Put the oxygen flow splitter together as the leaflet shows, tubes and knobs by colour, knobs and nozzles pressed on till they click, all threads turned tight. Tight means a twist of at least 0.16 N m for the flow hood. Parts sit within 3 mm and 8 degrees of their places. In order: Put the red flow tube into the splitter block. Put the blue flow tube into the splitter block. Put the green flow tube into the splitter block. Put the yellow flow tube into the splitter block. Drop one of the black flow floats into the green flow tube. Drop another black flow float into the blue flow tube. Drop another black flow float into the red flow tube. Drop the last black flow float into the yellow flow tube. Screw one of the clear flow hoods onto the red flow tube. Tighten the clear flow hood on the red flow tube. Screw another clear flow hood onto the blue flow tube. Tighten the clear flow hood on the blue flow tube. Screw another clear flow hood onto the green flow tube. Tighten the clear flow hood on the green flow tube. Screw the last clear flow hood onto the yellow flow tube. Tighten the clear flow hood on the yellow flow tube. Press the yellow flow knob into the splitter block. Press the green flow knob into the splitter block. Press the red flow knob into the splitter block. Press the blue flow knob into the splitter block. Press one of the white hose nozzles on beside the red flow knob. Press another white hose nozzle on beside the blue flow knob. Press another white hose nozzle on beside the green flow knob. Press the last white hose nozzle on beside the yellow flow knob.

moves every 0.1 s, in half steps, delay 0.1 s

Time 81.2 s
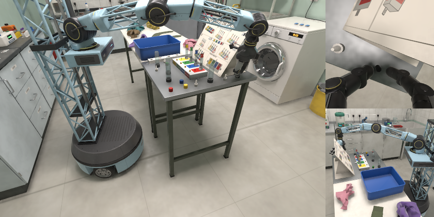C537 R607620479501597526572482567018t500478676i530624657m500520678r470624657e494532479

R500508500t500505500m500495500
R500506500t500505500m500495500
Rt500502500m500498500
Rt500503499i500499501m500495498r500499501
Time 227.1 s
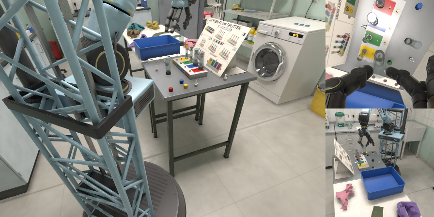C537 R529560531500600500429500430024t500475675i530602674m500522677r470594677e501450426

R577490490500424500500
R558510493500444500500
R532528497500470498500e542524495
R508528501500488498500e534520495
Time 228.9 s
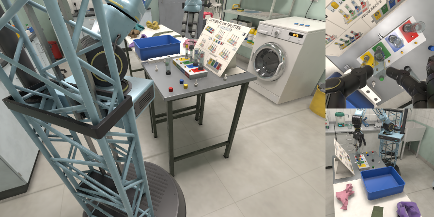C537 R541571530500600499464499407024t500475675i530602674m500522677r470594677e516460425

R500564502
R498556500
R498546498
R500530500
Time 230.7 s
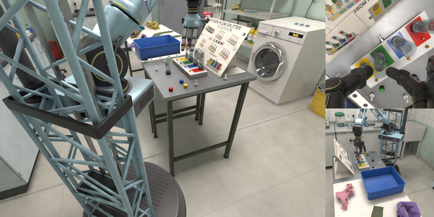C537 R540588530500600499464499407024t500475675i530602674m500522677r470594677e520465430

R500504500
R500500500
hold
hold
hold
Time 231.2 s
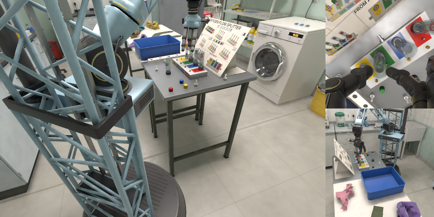C537 R541589530500600499464499407024t500475675i530602674m500522677r470594677e521466430

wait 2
R498498500500506500500
R498498500500536500500
R498500500500568500500
R498500500500590500500
R498500498500598500500
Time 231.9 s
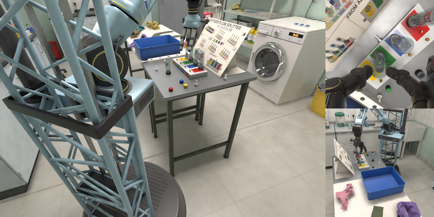C537 R541589530499600499430499428024t500475675i530602674m500522677r470594677e517464432

R498498498500600500500
R498500500500600500500
R500500500500602500500
R500500500500602498500
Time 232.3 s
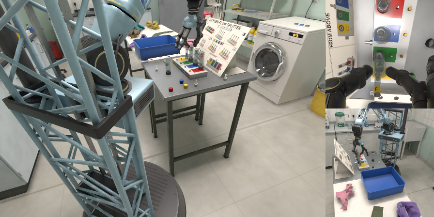C537 R541589530499600500402499482024t500474676i530602674m500522677r470594677e509461436

R500500500500600498500
R498500498500600500500
R498500498498600500500
R498498500498602500500
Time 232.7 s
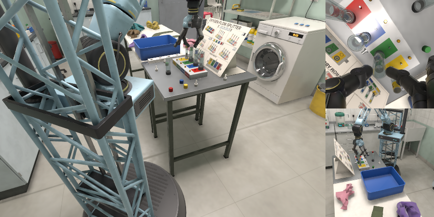C537 R541589530499600500414499552024t500474676i530602674m500522677r470594677e502459440

R498500500498602500500
R498500498500600500500
R498500498500600498500
R498500498498600498500
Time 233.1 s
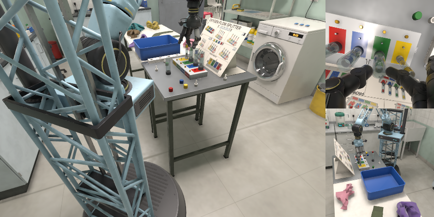C537 R541589530499600500478500598024t500474676i530602674m500522677r470594677e495458444

R498500500498600500500
R498500500500600500500
R498500498500602500500
R498500498500602500500
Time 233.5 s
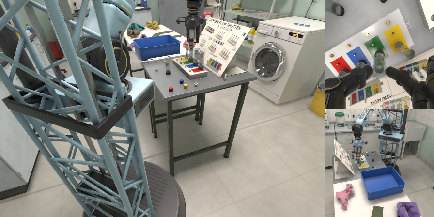C537 R541589530500600500548500588024t500475675i530602674m500522677r470594677e488458448

R498500500498600500500
R498500500498600500500
R496500501498600500500
R496500501500600500500
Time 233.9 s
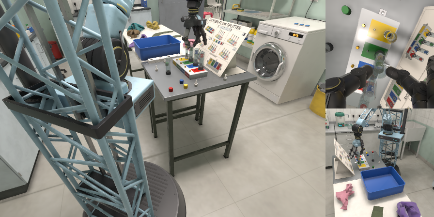C537 R541589530499600499590501543024t500475675i530602674m500522677r470594677e481459452

R498500500500600500500
R498500500500602500500
R498500500498602500500
R498500500498600500500
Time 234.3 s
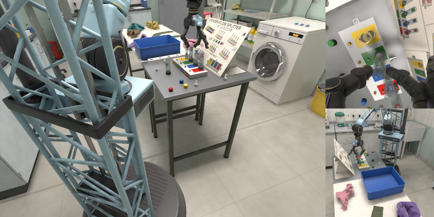C537 R541589529499600500593500464024t500475675i530602674m500522678r470594677e474460457

R498500500500600500500
R498500500500600500500
R498500500500600500500
R498500500500600500500
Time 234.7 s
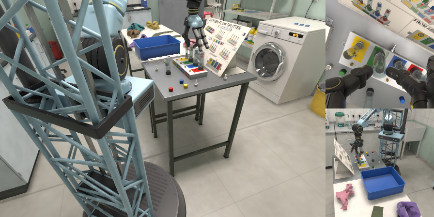C537 R541589529499600500555500416024t500475675i530602674m500522678r470594677e468463461

R498500500500602500500
R498500500498602500500
R498500500498596500500
R498500500500588500500
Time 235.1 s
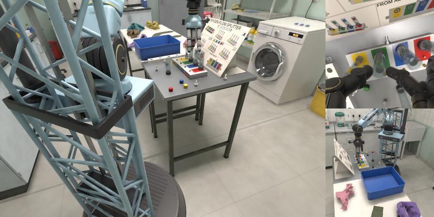C537 R541589529499600499486499401024t500475675i530602674m500522678r470594677e461467466

R500500500500560500500
R500500500500528500500t500512496i500506497m500482493e484510511
R500498500t500505499i500502499m500492498
R500494500500496498500t500499500i500499500m500500501
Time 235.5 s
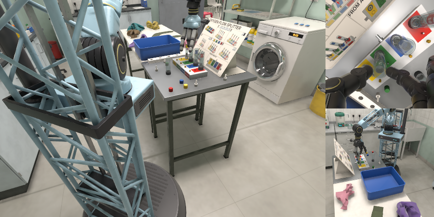C537 R541589530499600500452499412024t500474676i530605672m500522678r470594677e457469469

R500490500500470500500m500501500
R500484500500438500500i500498501
R502482498500414500500t500500499m500500499
R500486498500402500500t500498499i500505498m500502499r500506497
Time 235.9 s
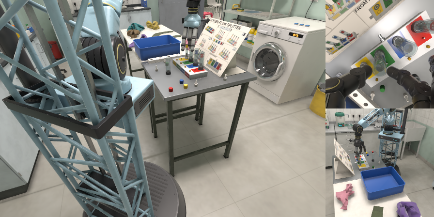C537 R541587530500600499478499402028t500473676i530602674m500524678r470594677e460466465

R500492500500398500500t500495500i500508495m500505500r500511494
R500496500500398500500i500513491r500517491
R500498500500400500500i500508495m500504500r500516490
R500500500500400502500i500513490m500502500r500515489
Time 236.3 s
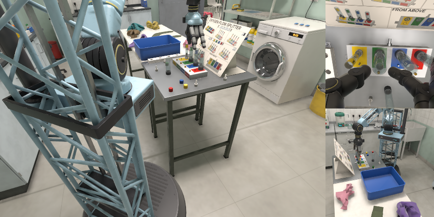C537 R541586530500600499548499412035t500470675i530610669m500528678r470609669e467461460

R500500500500400502500i500508494r500511491
R502500500502400502500i500509492r500510492
R500500498502400500500i500506494
R500500498500400500500
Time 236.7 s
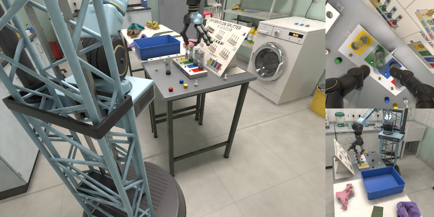C537 R541586530500600500597500474037t500469676i530621660m500529678r470623658e474459455

R500498500500400500500i500503497
R500498500500400500500i500502499r500501499
R500500500500400500500
R500500500500400502500
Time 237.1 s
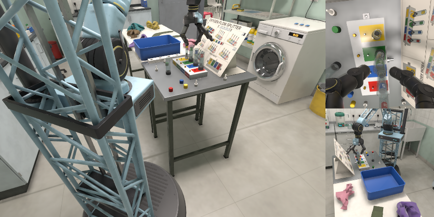C537 R541586530500600499593500536037t500469676i530625656m500529678r470624657e481457451

R500500500500400502500
R502500498500400500500
R500500498500398500500
R500500500500398500500
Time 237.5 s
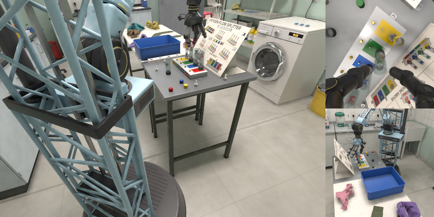C537 R541586530500600499547500588037t500469676i530625657m500529678r470625657e488457446

R502498500500400500500
R500498498500400500500
R498500498500400502500
R500500500500400502500
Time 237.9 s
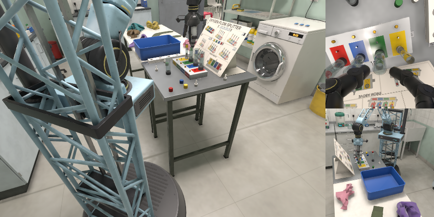C537 R540586529500600499468500595037t500469676i530625657m500529678r470625657e495456442

R502500500500400500500
R500500500500400500500
R500500500500400500500
R500500500500400500500
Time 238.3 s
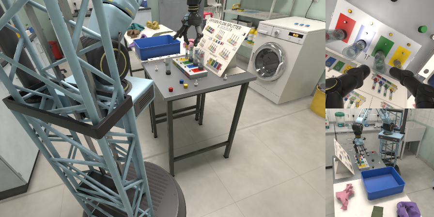C537 R541586530500600499418500558037t500469676i530625657m500529678r470625657e501458438

R500502498500400500500
R500502498500400500500
R502502500500400502500
R502504500500400502500
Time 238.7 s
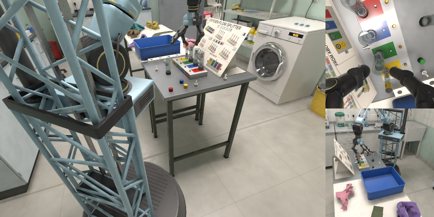C537 R541586529500600499400500490037t500469676i530625657m500529678r470625657e509459434

R500508500500400500500
R500512500502400500500
R500510500502402500500t500503500m500497500
R502510500500408500500t500504500m500496500
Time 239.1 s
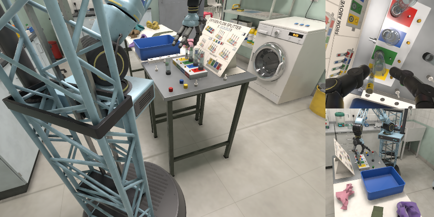C537 R541588529500600500438500422037t500469676i530625657m500529678r470625657e517463431

R500508500500434500500m500496500
R498506500500470500500t500504500m500496500
Rt500504500m500496500e512506496
Rt500501500m500499500
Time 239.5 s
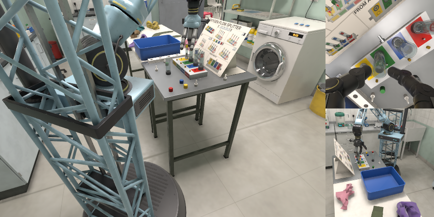C537 R541589529500600500464500407029t500472676i530625657m500525678r470625657e521465429

Rt500505498i500498502m500493497r500496504
Rt500510496i500494505m500485494r500493506
R500500500t500514495i500491508m500481492r500493506
R500500500500508500500i500492507m500482494r500492506
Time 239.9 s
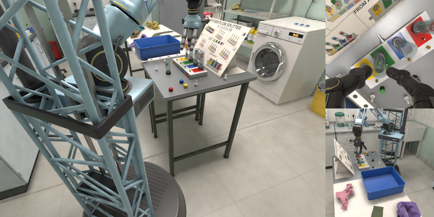C537 R541589529500600500463500407025t500474675i530621660m500522677r470620661e521465429

R500498500500536500500i500492506m500482494r500492506
R500498500500568500500i500492506r500492506
R500500500500590500500i500494504r500492505
R500500500500600500500r500492505
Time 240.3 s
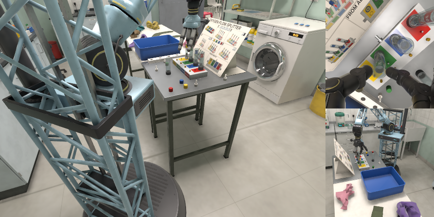C537 R541589530500600500430500429024t500474675i530609670m500522677r470610668e517463431

R500500500500602500500t500513496r500492505
R500500500500602500500i500497502r500492505
R500500500500600500500i500495503
R498500500500600500500
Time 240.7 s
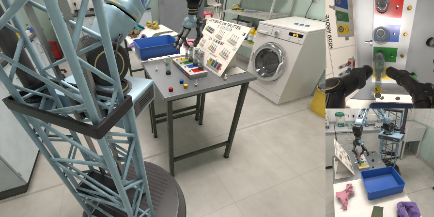C537 R541589530500600500401500485024t500474675i530607671m500522677r470602674e509460435

R498500500500600500500
R498500500500600500500
R500500500500602500500i500498501
R500500500500602500500
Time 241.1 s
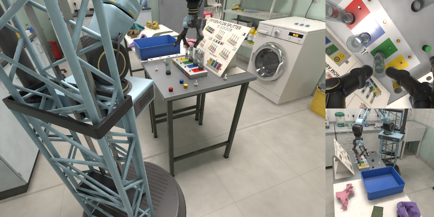C537 R541589530500600500415500553024t500474675i530603673m500522677r470600675e502459439

R500500500498600500500
R498500500498600500500
R498500500500600500500i500498501m500481493
R498500498500600500500
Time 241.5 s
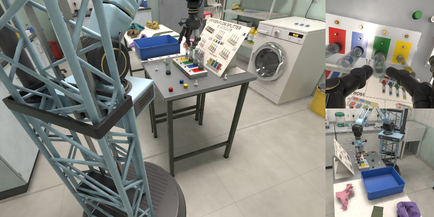C537 R541589530499600499472500596024t500474675i530602674m500522677r470599675e495458444

R498500498500600500500
R498500500498602500500
R498500500500602500500
R498500500500600500500
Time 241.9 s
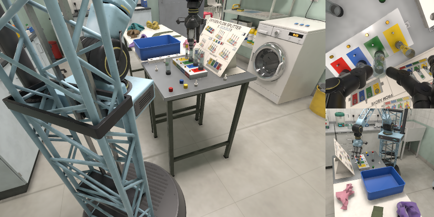C537 R541589530499600500542501591024t500475675i530600674m500522677r470599675e488458448

R498500498500600500500
R498500500498600500500
R498500500498600500500
R498500500500600500500
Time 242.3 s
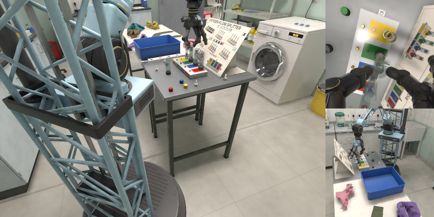C537 R541589530499600500591501541024t500475675i530600674m500522677r470599675e481459452

R498500500500602500500
R498500500500602500500
R498500500498600500500
R498500500498600500500
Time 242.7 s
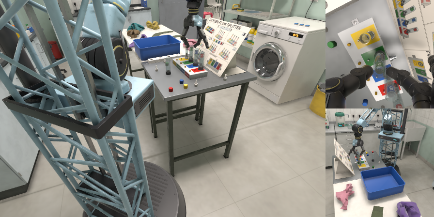C537 R541589530500600500595500470024t500475675i530600674m500522677r470599675e474460457

R498500500500600500500
R498500500500600500500
R498500500500600500500
R498500500500602500500
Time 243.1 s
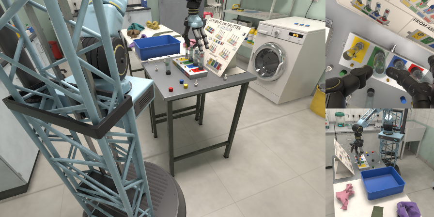C537 R541590530499600500545500411024t500475675i530600674m500522677r470599675e468463461

R498500500500602500500
R498500500500600500500
R498500500500594500500e462524528
R498500500500586500500
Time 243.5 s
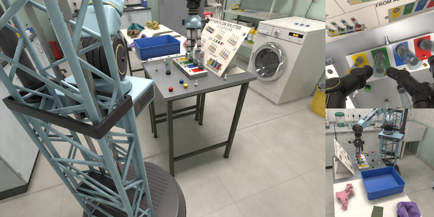C537 R541590529500600500484500401024t500475675i530600674m500522677r470599675e460467466

R498500500498558500500
R498500500498526500500t500510497i500499500m500484495
R500498500500504500500t500504499m500494498
R500494500500492500500t500499500i500501500m500501500
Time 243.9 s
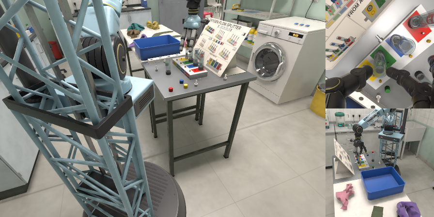C537 R541589530500600499451499413025t500474675i530599675m500523677r470599675e457469469

R500490500500466500500i500501500
R500484500500434500500t500499500
R500482498502412500500m500500499
R502486498500402500500t500497500m500502500
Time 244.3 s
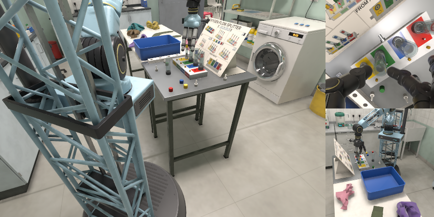C537 R541587530500600499480499402028t500473675i530600674m500524678r470599675e461465465

R502494498500398500500t500496500i500509494m500504500r500509494
R500498500500398500500t500496500i500516489m500505501r500514491
R500498500500400500500i500518487r500515490
R500500500500400500500i500515489r500516489
